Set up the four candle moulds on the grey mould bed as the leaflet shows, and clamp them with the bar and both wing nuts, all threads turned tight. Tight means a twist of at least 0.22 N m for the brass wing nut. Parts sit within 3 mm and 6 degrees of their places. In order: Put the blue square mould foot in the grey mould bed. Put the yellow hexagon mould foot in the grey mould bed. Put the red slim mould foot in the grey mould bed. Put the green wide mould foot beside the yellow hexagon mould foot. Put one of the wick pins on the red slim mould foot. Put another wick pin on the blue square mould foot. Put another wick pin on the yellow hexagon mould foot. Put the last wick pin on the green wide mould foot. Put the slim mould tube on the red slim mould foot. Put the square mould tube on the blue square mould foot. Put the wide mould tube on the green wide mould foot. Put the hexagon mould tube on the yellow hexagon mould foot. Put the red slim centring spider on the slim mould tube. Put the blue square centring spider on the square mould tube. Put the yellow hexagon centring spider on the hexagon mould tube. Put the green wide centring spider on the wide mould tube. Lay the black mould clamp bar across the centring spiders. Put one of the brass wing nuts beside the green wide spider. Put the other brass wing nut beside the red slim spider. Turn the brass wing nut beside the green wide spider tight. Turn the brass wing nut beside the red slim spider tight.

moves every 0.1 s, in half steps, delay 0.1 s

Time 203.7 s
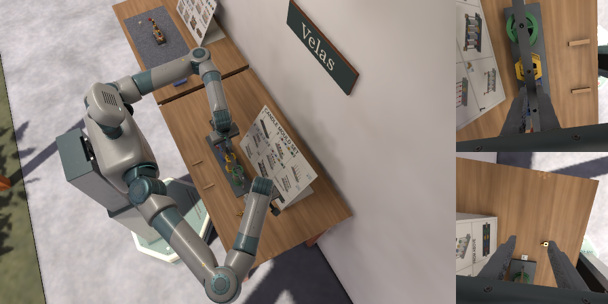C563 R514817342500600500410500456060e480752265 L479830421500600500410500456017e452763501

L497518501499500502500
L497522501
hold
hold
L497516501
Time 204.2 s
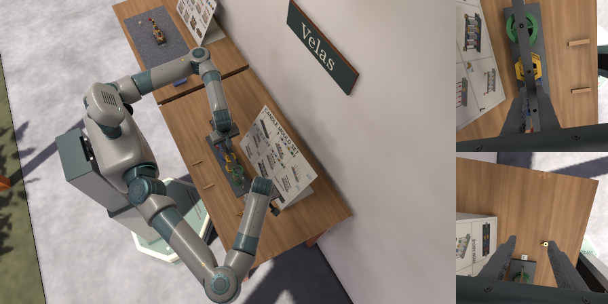C563 R514817342500600500410500456060e480752265 L479830421500600500410500457017e452763501

L498510499
L499494497
L498478499
L498476499
L498480499
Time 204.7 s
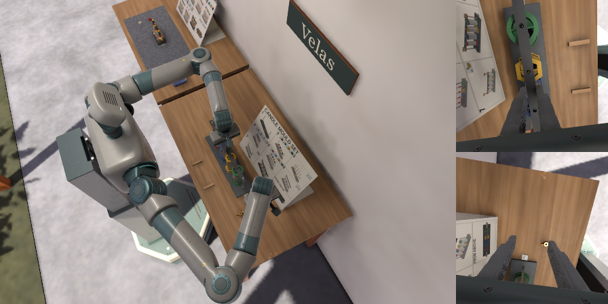C563 R515817342500600500410500456060e480753264 L479830421499600500410499456017e452764501

L500480500
L498482499
L498480499
L498482499
L498486499
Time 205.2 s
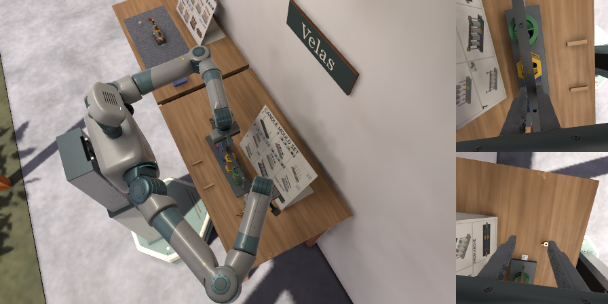C563 R515817342500600500410500456060e480752264 L479825421499600500410500456017e452760501

hold
hold
hold
L496506498497498497500
L494512498
L494520498
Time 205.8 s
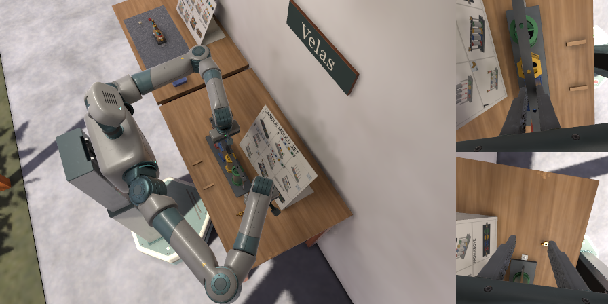C563 R515817342500600500410500456060e480752264 L479825421500600500410500456017e452760501

L496524498498500499500
L498528499
L498528499
L498520499
L498512499
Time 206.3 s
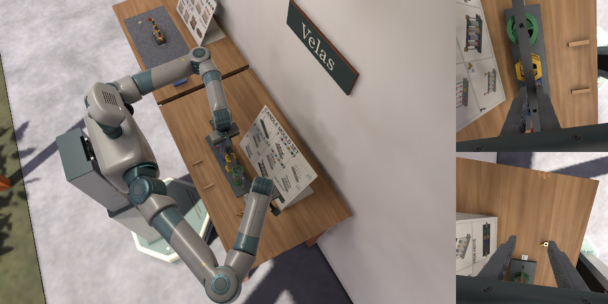C563 R515817342500600500410500456060e480753264 L479830420500600500410500456017e452763501

L498508499498498499500
L498508499498496499500
hold
L498510499498498499500
L498510499498500499500
L498510499498502499500
L498512499
hold
L498518499498500499500
L498520499
L498522499
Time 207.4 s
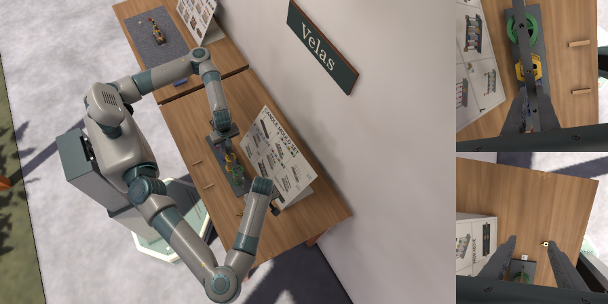C563 R514817342500600500410500456060e480752265 L479830420501600499410500456017e452764501

hold
hold
L498514499499498502500
L498508499501498503500
L500500500
L500494500501500503500
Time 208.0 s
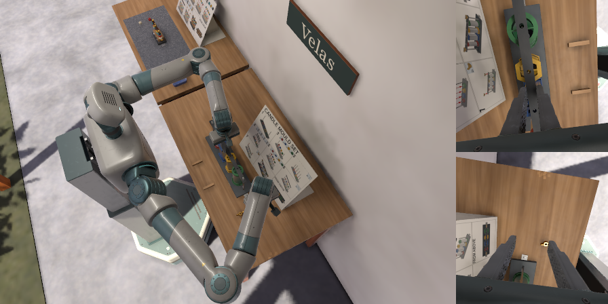C563 R515818342500600500410500456060e480753265 L479830420500600499410500456017e452764501

L500486500502500501500
L498480499502500501500
hold
L496490498
hold
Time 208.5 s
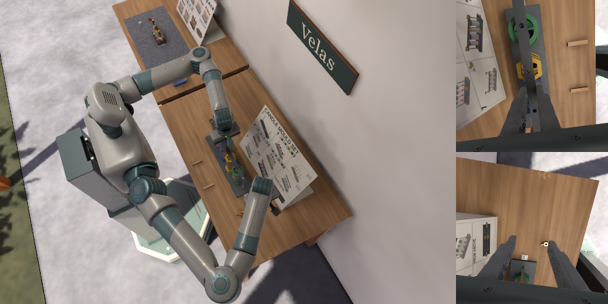C563 R514817342500600500410500456060e480753264 L479827421499600500410499456017e452762501

hold
hold
L497506501
L496512500499500497500
L496520500
L496520500
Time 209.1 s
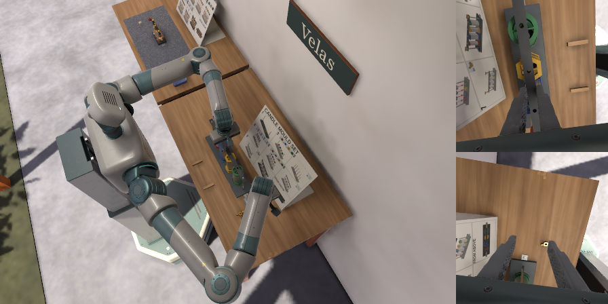C563 R515817342500600500410500456060e480752264 L479828421499600500410500456017e452762501

L497516501
hold
L497508501500498500500
hold
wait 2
L497510501500500500500
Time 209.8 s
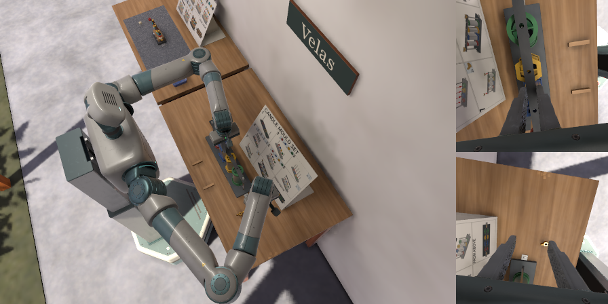C563 R514817342500600500410500456060e480752264 L479830420500600500410500456017e452764501

L497510501500502500500
hold
L497512501
L497516501500500500500
L497520501
L497522501
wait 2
L497516501
L499512502499498502500
L499506502
L499502502501498503500
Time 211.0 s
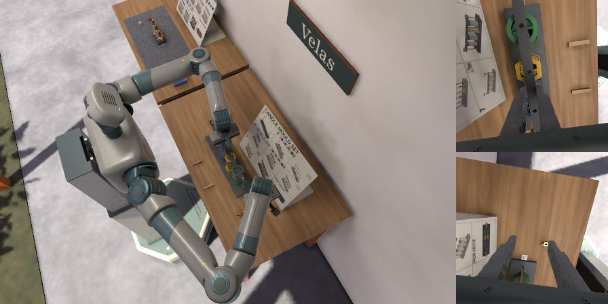C563 R514817342500600500410500456060e480753265 L479830420500600500410500456017e452764501

L499500502
hold
hold
hold
L495504502501500498500
L494506504
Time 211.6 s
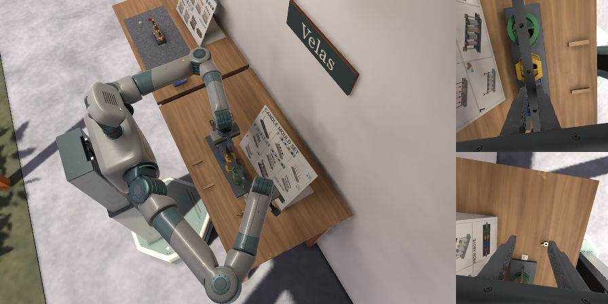C563 R515817342500600500410500456060e480753264 L479830421499600500410499456017e452764501

L494508504
hold
hold
L497504501498498499500
hold
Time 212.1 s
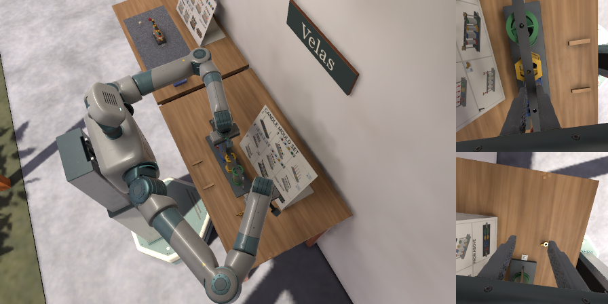C563 R515817342500600500410500456060e480752264 L479831421499600501410500456017e452764501

hold
L496504500498502499500
L496504500498504499500e498496504
hold
L497504501
L497508501498500499500
L497512503
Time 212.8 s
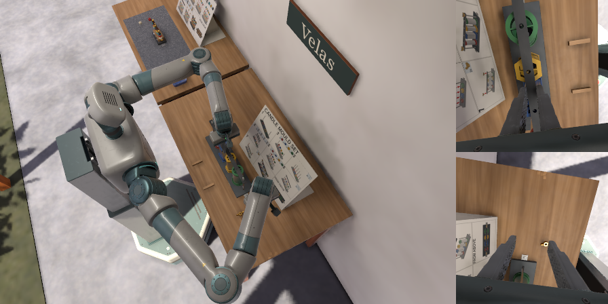C563 R515817342500600500410500456060e480753265 L479831421499600501410500457017e452764501

hold
hold
L497506501498498499500
L500502500497498501500
L500500500
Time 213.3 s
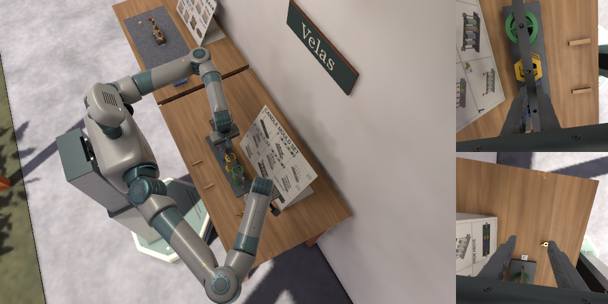C563 R515817342500600500410500456060e480752265 L479831421500600500410500457017e452764501

hold
hold
hold
hold
L497496501499498497500
L496494500498500495500
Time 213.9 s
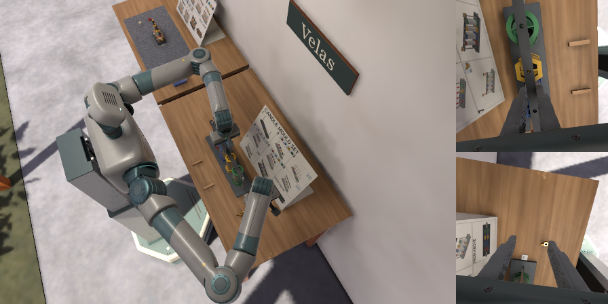C563 R515817342500600500410500456060e480753264 L479831421499600499410499456017e452764501

hold
L496498500499498497500
hold
L497502501499496502500
hold
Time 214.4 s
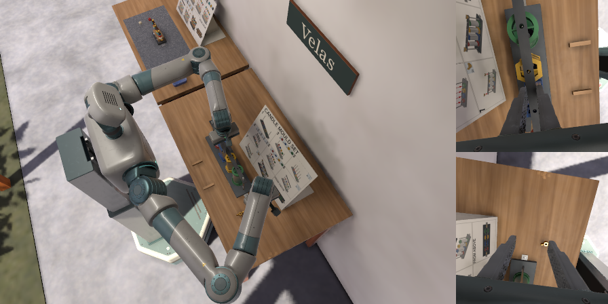C563 R515817342500600500410500456060e480753264 L479831421501600499410500456017e451764502

L496502500500498500500
L496502500500500500500
L496502500500502500500
L497502501
L497504501498500499500
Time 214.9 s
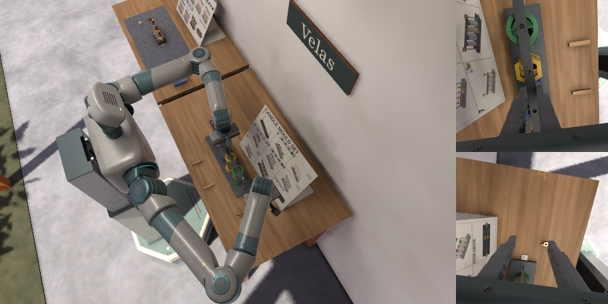C563 R515817342500600500410500456060e480753264 L479831421501600499410500456017e451764502

L497508501
L497510501
L497508501
hold
hold
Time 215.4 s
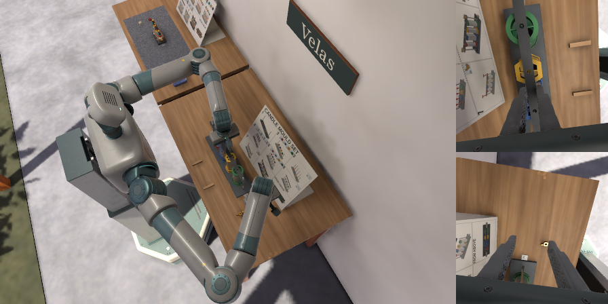C563 R515817342500600500410500456060e480753264 L479832421501600497410500456017e451766503

hold
R489514504500500500510 L497502501503500499515
R482530507 L497500503
R468554512 L496486505502498501500
R459570515 L496472514502494501500
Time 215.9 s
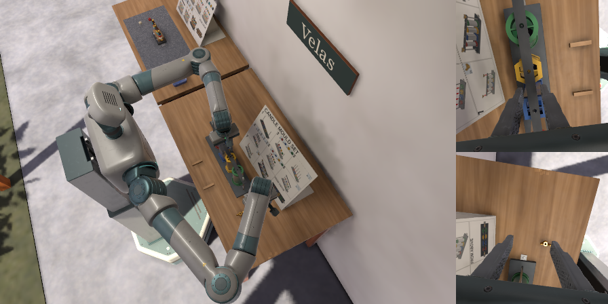C563 R512822343500600500410500456070e480754264 L479832421501600498410500456032e451765503

R447588521500498500500 L495462533500488500500
R440600522e510516507 L494464554500480500538
R437606525 L494474580500470500500
R438604523 L494484600500462500500
R445596522 L499492608500456500500
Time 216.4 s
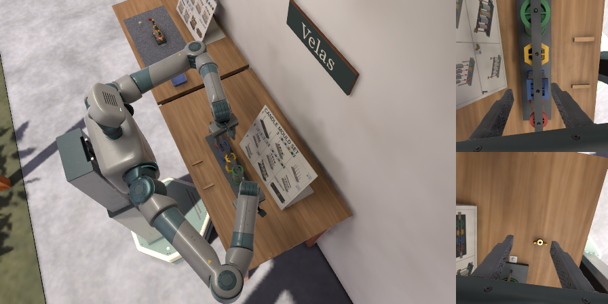C563 R502840347500600500410500455070e482757266 L478825431501600499417500444070e447761509

R451584518501498498500 L504496611502454501500e445492572
R461564514 L511504605502454501500e449494563
R472544510e513510514 L517512601502454501500e452498555
R484524506502500501500 L521526596500456500500
L527536594502456501500
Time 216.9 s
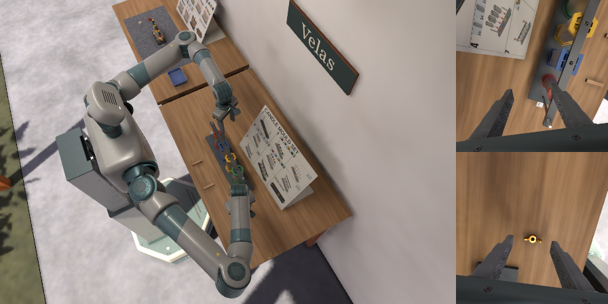C563 R493856350500600500411500455070e487760270 L481825454501600499440500420070e435760525

L534538589502456501500
L540542583503454499500
L548542580501454498500
L553542573501454498500
L559542569501454498500
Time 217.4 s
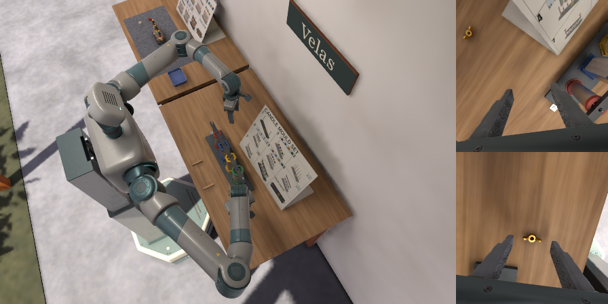C563 R493856351500600500411500455070e487762270 L489834472501600500471500404070e428765532

L565544565501454498500
L571544561501454498500e522518479
L578544558500456500500e527514473
L585542550501456498500e539516460
L589542545501456498500
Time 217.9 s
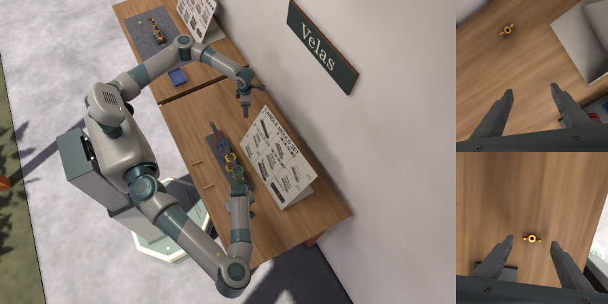C563 R493856351500600500411500455070e487762270 L505843486500600500505500400070e431770529

L596542540503454499500
L600542537503456499500
L598538530501458498500
L589532521502464496500
L568526514502472496500
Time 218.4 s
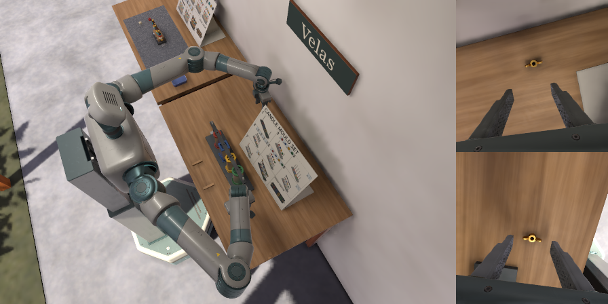C563 R493856351500600500411500455070e487762270 L526852494499600500537501407070e442776515

L549518508502482496500
L526508505502490496500
hold
hold
hold
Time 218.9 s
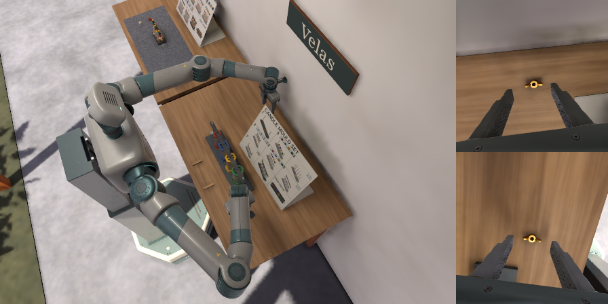C563 R493856351500600500411500455070e487762270 L534855496500600501548501412070e450778503

hold
hold
hold
R496512500
R495526502498502499500
R497538503
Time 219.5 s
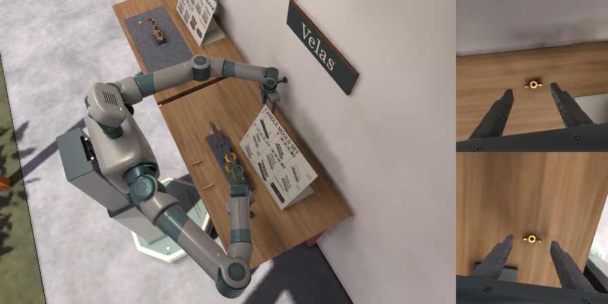C563 R493857351500600500411500455070e487762270 L534855496500600501548501412070e449778503

R497544501
R498540499
R496532498
R497520501
R497510501501500498460
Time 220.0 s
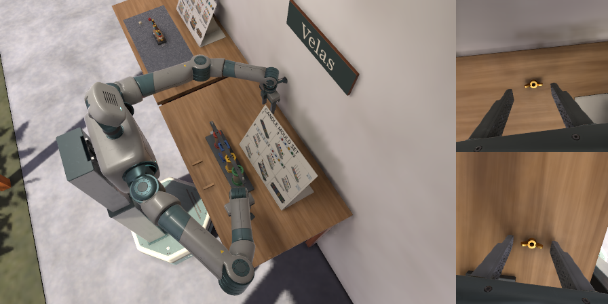C563 R493865351500600500410500456070e489765273 L534855496500600501548501412070e450778503

R497506501501500498460
R497502501500500500460
R497502501500500500460
hold
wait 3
R498484504
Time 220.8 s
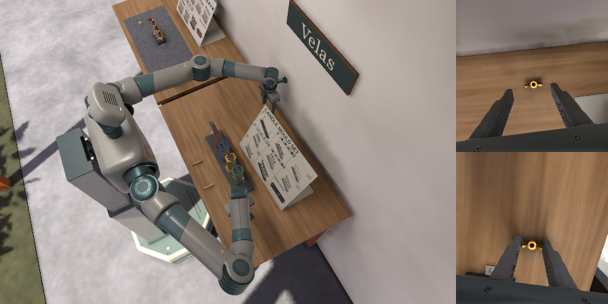C563 R493866351500600500410500456040e490765273 L534855496500600501548501412070e450778503

R499464506500502500500
R501432518500508500500
R501410529500514500500e509462510
R503392543500522500500e520450524
R506384553500526500500
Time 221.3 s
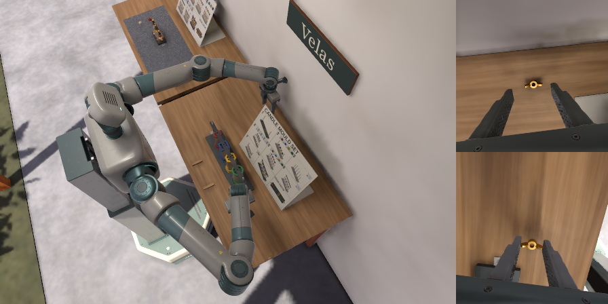C563 R494856353500600500409500459040e489762273 L534855496500600501548501412070e449778503

R509380560499530502500
R509380565499530502500
R508384571500534500500
R510396578500538500500e540428578
R509424580500540500500e540438583
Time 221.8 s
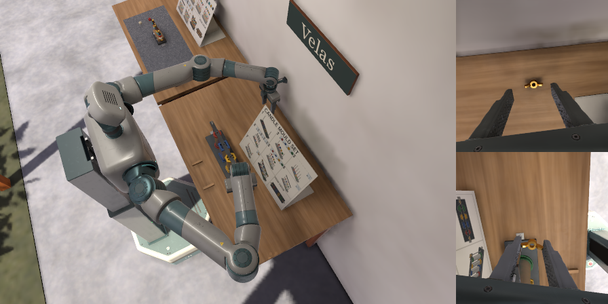C563 R496828367500600500402500483040e498747285 L534855496500600501548501412070e450777503

R509454576500536500500
R507486560500528500500
R504506541500520500500
R501512522500512500500
hold
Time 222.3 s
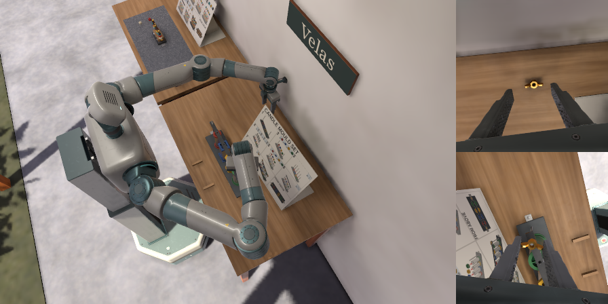C563 R498821380500600499400500504040e503741297 L534855496500600501548501412070e449778503

hold
hold
R496510500
R493516501502500501500
R493522501
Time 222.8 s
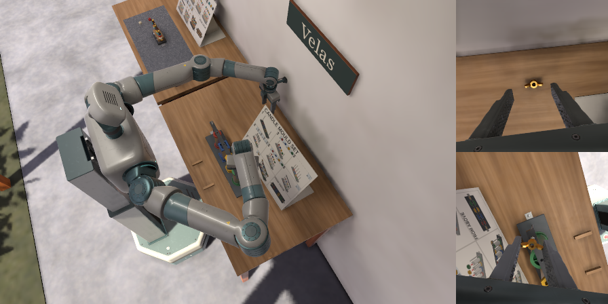C563 R498822381500600500400500507040e504741298 L534855496500600501548501412070e449778503

R496522500
R497522501
R497520501
R497520501
R497520501
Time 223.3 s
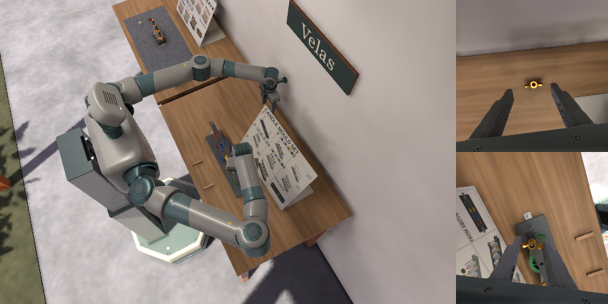C563 R498827382500600500400500507040e504744298 L534855496500600501548501412070e449778503

hold
hold
hold
R497504501500500500514 L499508497
R497500501 L502514496499502502500
R498486499 L502520494
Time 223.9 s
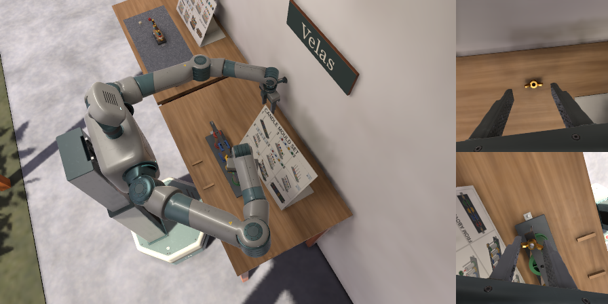C563 R498829382500600500400500507045e505745298 L534855496500600501548501412070e450778503

R498468499 L502522496497502501500
R498464499 L499528497
R498470499498500499500 L498536499
L497538501
R499492502 L497536501
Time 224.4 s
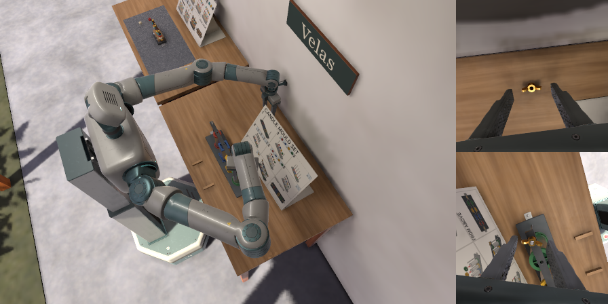C563 R498824381500600500400500507054e504743298 L535860495499600500546500411070e451781499

L496524500
R497500501 L496514498
hold
hold
hold
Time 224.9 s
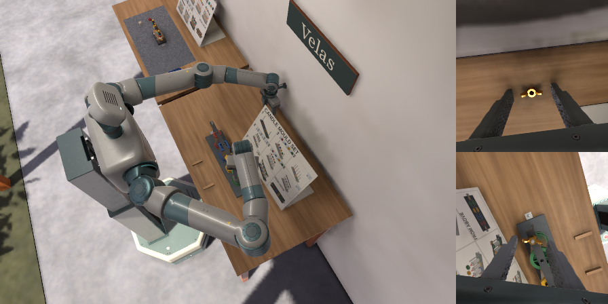C563 R498823381500600500400500507054e504742298 L536865495500600500546500411070e451784497

L496500500500500500460
L496500500500500500460
L496502500501500498460
L496502500501500498460
hold
hold
